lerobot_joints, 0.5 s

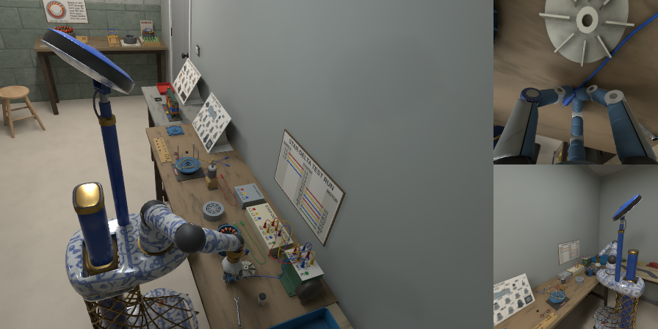R joints 82 59 57 129 98 -46 -51, 348 -189 10, 0 0 -100, -9 -100 0, 4, tips 0 -14 142, 6 6 140, -5 7 140. Torso joints 585. Base. Camera -59 -966 1302, 37 71 -59, 92 -39 11
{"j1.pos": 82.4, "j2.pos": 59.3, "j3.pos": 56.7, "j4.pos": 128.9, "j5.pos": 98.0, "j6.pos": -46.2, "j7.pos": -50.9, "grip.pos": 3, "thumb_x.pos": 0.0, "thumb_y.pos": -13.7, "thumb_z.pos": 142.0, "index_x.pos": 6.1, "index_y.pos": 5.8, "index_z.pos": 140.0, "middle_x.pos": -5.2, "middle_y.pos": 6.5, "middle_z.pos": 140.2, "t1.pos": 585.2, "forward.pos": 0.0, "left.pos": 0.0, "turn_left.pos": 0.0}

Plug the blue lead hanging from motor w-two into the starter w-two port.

{"j1.pos": 84.1, "j2.pos": 56.1, "j3.pos": 59.6, "j4.pos": 129.8, "j5.pos": 102.2, "j6.pos": -47.4, "j7.pos": -53.0, "grip.pos": 8, "thumb_x.pos": 0.0, "thumb_y.pos": 7.4, "thumb_z.pos": 130.8, "index_x.pos": -15.1, "index_y.pos": -8.3, "index_z.pos": 123.6, "middle_x.pos": 14.8, "middle_y.pos": -8.3, "middle_z.pos": 123.9, "t1.pos": 584.9, "forward.pos": 0.0, "left.pos": 0.0, "turn_left.pos": 0.0}
